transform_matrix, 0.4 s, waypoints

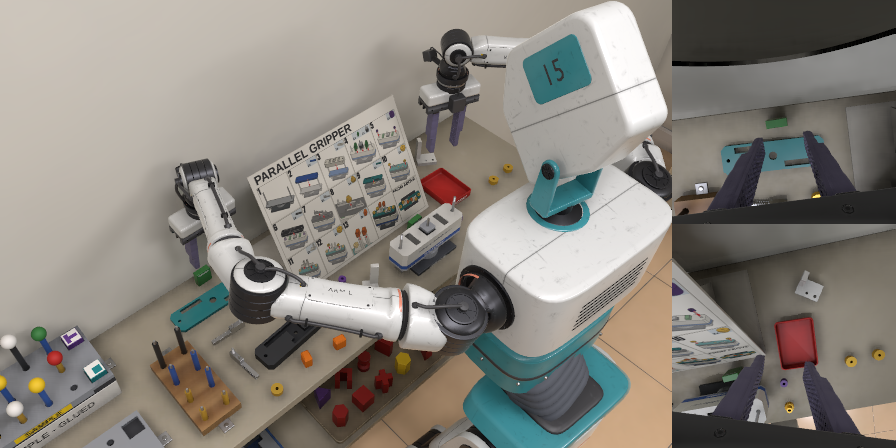R 499 -180 1023, 0 0 -100, -26 -97 0, 52. L 588 416 958, 15 1 -99, 9 -100 0, 52. Base. Camera -320 747 2070, 54 -40 -74, -60 -80 0
right matrix: 0.966 -0.257 -0.003 0.499 -0.257 -0.966 0.004 -0.180 -0.004 -0.003 -1.000 1.023; gripper: 0.052
left matrix: 0.985 0.092 0.148 0.588 0.091 -0.996 0.013 0.416 0.148 0.001 -0.989 0.958; gripper: 0.052
base: 0.000 0.000 0.000

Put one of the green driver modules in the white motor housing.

right matrix: 0.966 -0.257 -0.004 0.499 -0.257 -0.966 0.003 -0.180 -0.004 -0.002 -1.000 1.023
left matrix: 0.964 0.106 0.243 0.607 0.104 -0.994 0.021 0.428 0.244 0.005 -0.970 0.930
